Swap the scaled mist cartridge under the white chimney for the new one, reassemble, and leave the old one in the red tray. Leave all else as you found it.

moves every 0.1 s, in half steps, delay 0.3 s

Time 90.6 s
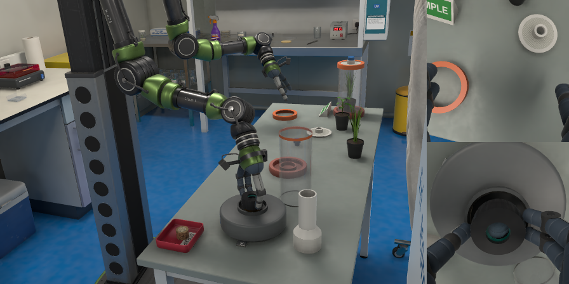C523 R518653514500600500464500593054t500464645i512535646m488535646e440578574 L570639701546588488480498402126t500575645i512426647m488426647e467579695

R499500498500618500500t500534488i500475493m500475493
R499500498500632500500t500534488i500476493m500475493
R500498500498636501500t500534488i500474493m500473492
R500498500498636501500t500533488
R500498500498636501500
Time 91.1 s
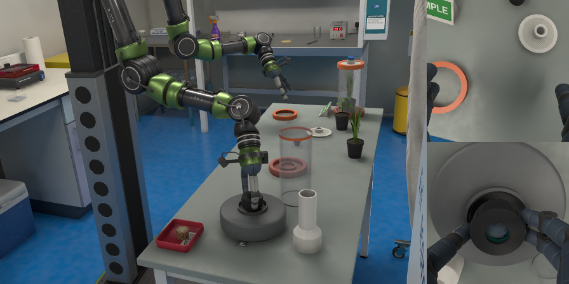C523 R518654514500600501501499600049t500466645i512532646m488532646e445577572 L570639701546588489480498402126t500575645i512426647m488426647e467579695

R500498500498636501500
R500498500501636502500
R500498500501636502500
R500498500501636502500
R500498500501636502500
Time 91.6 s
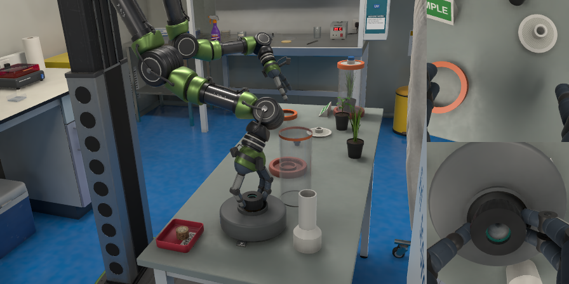C523 R518654514501600500587499550048t500466645i512532646m488532646e461569563 L570639701546588488480498402126t500575645i512426647m488426647e467579695

R500498500502636499500
R500498500502636499500
R500498500502636499500
R500498500502636499500
R499498498502636499500
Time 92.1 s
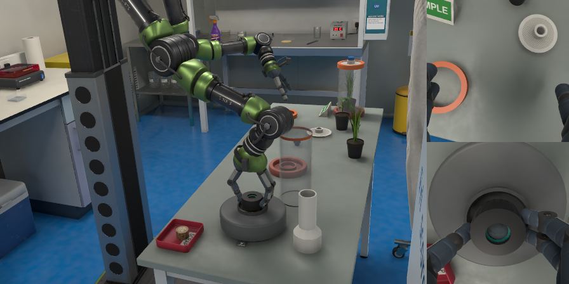C523 R518654514500600499587499451048t500466645i512532646m488531646e469560551 L570639701546588488480498402126t500575645i512426647m488426647e467579695

R499498498502638499500
R499498498501638497500
R499498498501636497500
R499498498501636497500
R499498498501636497500
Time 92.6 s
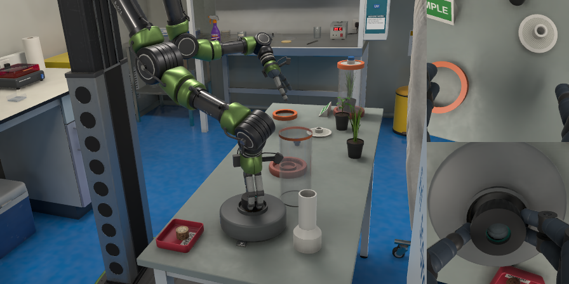C523 R518654514499600499502499400048t500466645i512532646m488531646e459566551 L570639701546588488480498402126t500575645i512426647m488426647e467579695

R499498498500638496500
R499498498498636496500
R499498498498630496500
R497498499498622496500
R497498499498600496500t500519496i500485497m500485497
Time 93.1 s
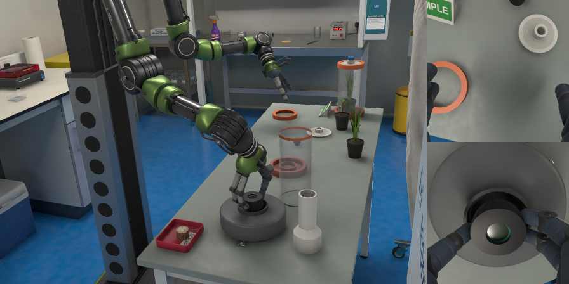C523 R518654514499600500415499448048t500466645i512532646m488532646e444575564 L570639701546588489480498402126t500575645i512426647m488426647e467579695

R500496500498564496500t500502500i500498500m500498500
R499496498499532498500t500499500i500501500m500501500
R499498498499512498500t500498500i500502500m500502500
Rt500497500i500503500m500503500
Rt500494500i500507500m500507500
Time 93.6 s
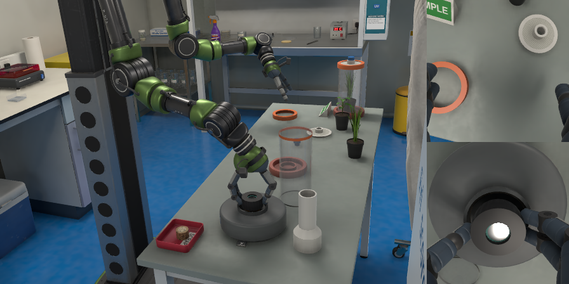C523 R518654514499600500404500528050t500466645i512533647m488532647e437579573 L570639701546588488480498402126t500575645i512426647m488426647e467579695

Rt500494500i500507500m500508500
Rt500496500i500505500m500506500
Rm500502500
R496500502501476502500
R496498502501436502500
